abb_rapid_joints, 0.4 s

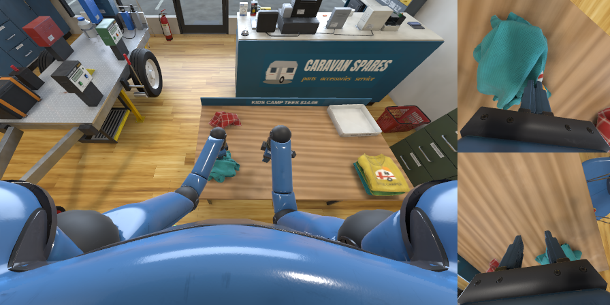R joints -3 6 115 0 -113 -68, 477 -197 177, 14 0 -99, -93 34 -13, 45. L joints -20 20 76 -1 -94 -50, 532 50 66, 2 0 -100, 94 34 2, 4. Torso joints 761. Base. Head 0 60. Camera 97 0 870, 50 0 -87, 0 -100 0
T_ROB_R: MoveAbsJ [-2.8,6.0,114.7,-0.2,-112.8,-67.6], vmax, fine, tool0;
T_ROB_R: g_MoveTo 44.6;
T_ROB_L: MoveAbsJ [-20.5,19.7,75.8,-0.7,-94.4,-49.9], vmax, fine, tool0;
T_ROB_L: g_MoveTo 4.4;
Set_torso [760.7];
Set_base [0.0,0.0,0.0];
Set_head [-0.1,60.0];

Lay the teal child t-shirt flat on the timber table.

T_ROB_L: MoveAbsJ [-22.1,17.6,86.5,-2.4,-98.6,-49.1], vmax, fine, tool0;
T_ROB_L: g_MoveTo 2.8;
Set_base [-0.1,0.0,0.0];
Set_head [0.1,60.0];
